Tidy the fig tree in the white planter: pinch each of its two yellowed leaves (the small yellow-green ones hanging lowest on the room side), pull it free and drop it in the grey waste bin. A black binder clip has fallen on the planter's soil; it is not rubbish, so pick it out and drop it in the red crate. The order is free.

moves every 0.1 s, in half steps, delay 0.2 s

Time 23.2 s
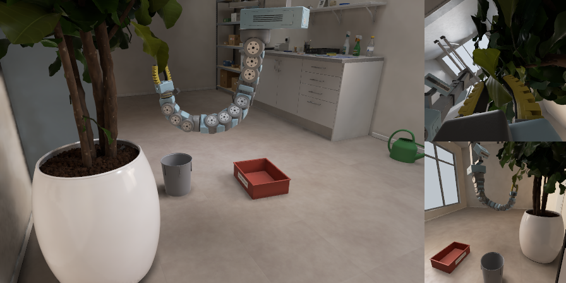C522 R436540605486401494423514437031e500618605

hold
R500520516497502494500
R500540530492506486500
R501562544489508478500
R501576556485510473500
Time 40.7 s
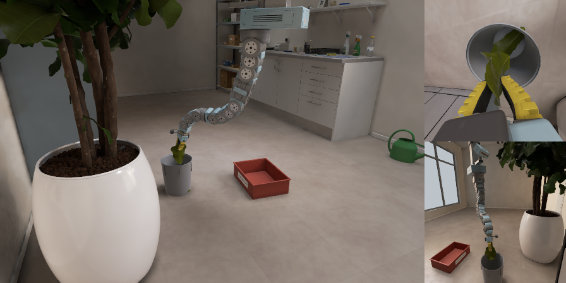C522 R438704725470593521541533415020e505629683

hold
hold
hold
R499500502500500500540
R500500500500500500540
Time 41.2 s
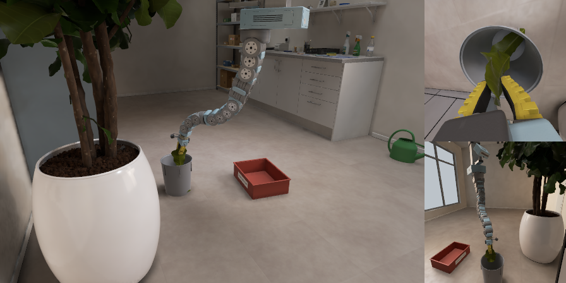C522 R439708724470593522541533415020e505630682

R500500500500500500540
R500500500500500500532
hold
hold
hold
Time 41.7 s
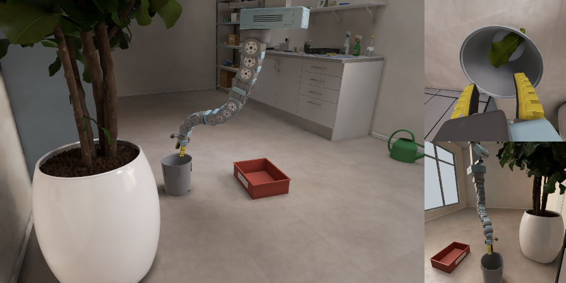C522 R438708724470593522541533415070e505630682

hold
hold
R492494489503492499500
R484486475504484500500
R476480461506476501500
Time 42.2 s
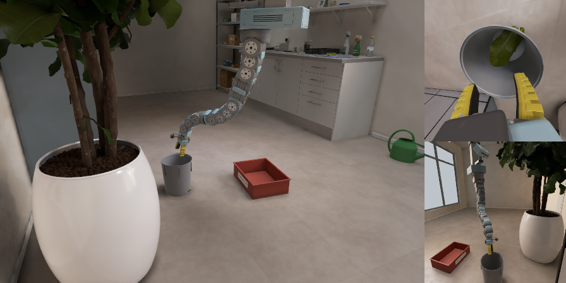C522 R438708724470593522543534416070e505630682

R472474452509470500500
R469470449512466500500
R468470446512464500500e504496484
R467468445509464500500
R469468444509464500500
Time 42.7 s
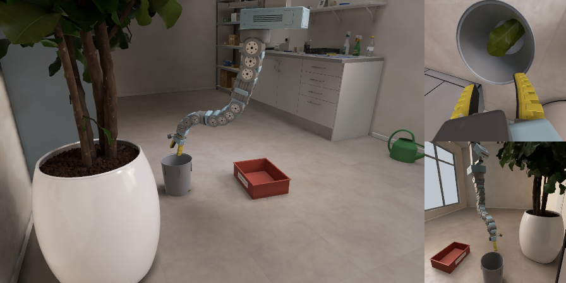C522 R430700711463591520565541436070e506630676

R472466443511464501500
R471466441511466501500
R473468442512466500500
R470464442512464500500
R471462441511464501500
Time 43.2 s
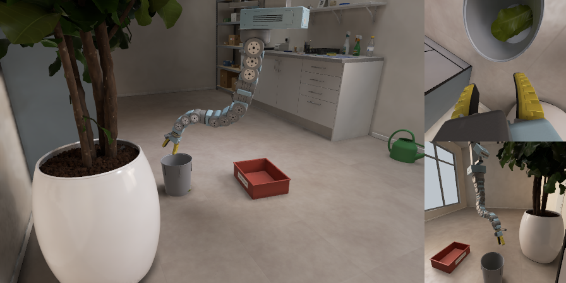C522 R423691694457589516582546465070e506629670

R473464442511464501500
R474464440511464501500
R473462437511464501500
R476462436512466500500e487484490
R478464437512466500500
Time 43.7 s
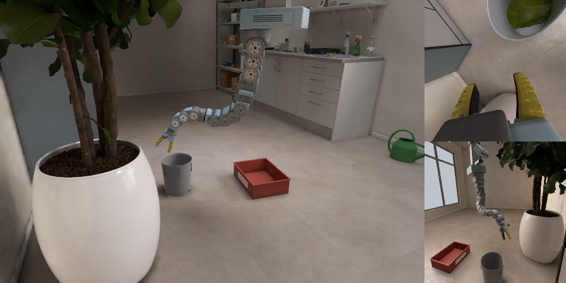C522 R415680678451587510587549501070e504626666

R477462439512464502500
R478460437512464502500
R480458434512466502500
R479460436512466502500
R480462436511466501500
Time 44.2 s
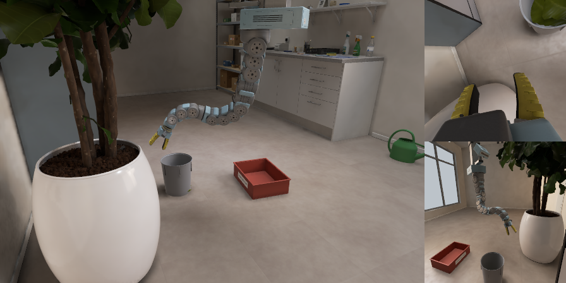C522 R409669660448585504580548535070e500622662

R482460437511466501500
R483456436512464502500e476476489
R482456433514464503500e475474488
R484456434514466503500
R487458433512466502500
